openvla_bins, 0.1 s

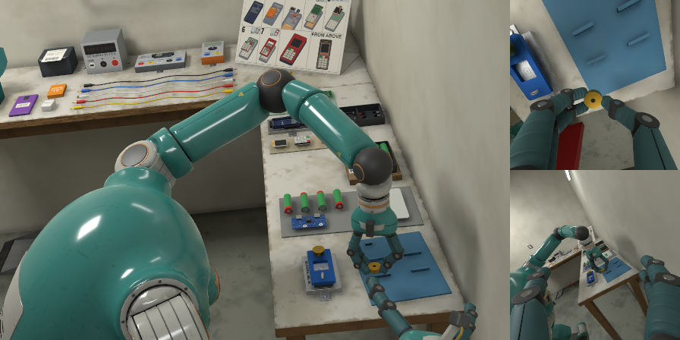R 242 192 1008, 8 -47 88, 94 32 9, 126, tips 0 -75 146, 12 74 147, -12 74 147. L 244 193 1398, 11 86 51, 93 10 -37, 17, tips 0 16 145, 12 -19 147, -12 -16 146. Base. Camera 995, -11 -85 -52

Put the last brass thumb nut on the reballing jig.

128 128 128 128 128 128 255 128 128 128 128 128 128 128 128 128 116 126 131 124 96 110 3 128 128 128 128 128 128 128 128 128 128 128 128
